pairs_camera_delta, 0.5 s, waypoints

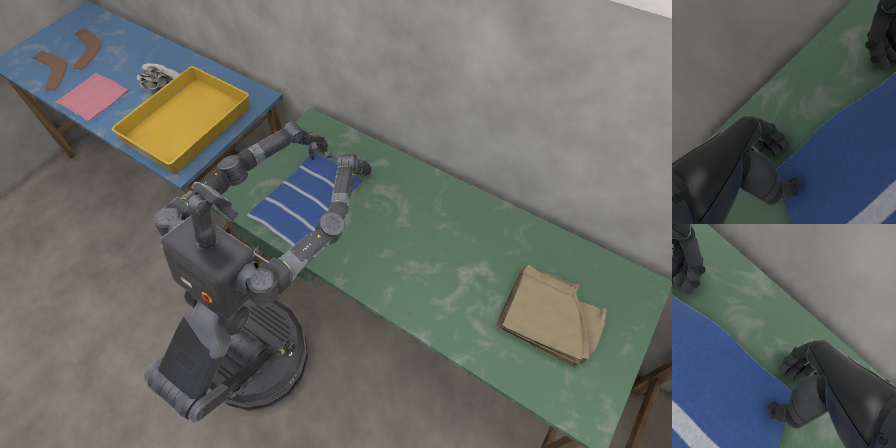R 88 -209 2100, 0 57 82, 53 -70 48, 45, tips 15 17 125, 21 77 125, 4 77 125, -13 77 121, -28 79 109. L -81 -318 2184, 4 60 80, -71 58 -40, 45, tips 15 -17 124, 21 -77 125, 4 -77 125, -12 -78 121, -28 -79 109. Base. Camera 2458, -6 -55 -83

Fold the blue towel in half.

R: position x=-2 y=+5 z=+0 rotation rx=-1.0 ry=-0.3 rz=+0.3 grip=-10 thumb thumb_x=+0 thumb_y=+6 thumb_z=+0 index index_x=+0 index_y=-5 index_z=+0 middle middle_x=+0 middle_y=-4 middle_z=+0 ring ring_x=+0 ring_y=-5 ring_z=+0 little little_x=+0 little_y=-4 little_z=+0 | L: position x=-2 y=+3 z=+1 rotation rx=-0.1 ry=-0.1 rz=+0.0 grip=-9 thumb thumb_x=+0 thumb_y=-5 thumb_z=+0 index index_x=+0 index_y=+4 index_z=+0 middle middle_x=+0 middle_y=+5 middle_z=+0 ring ring_x=+0 ring_y=+4 ring_z=+0 little little_x=+0 little_y=+6 little_z=+0 | base forward=+0 left=+0 turn_left=+0.0
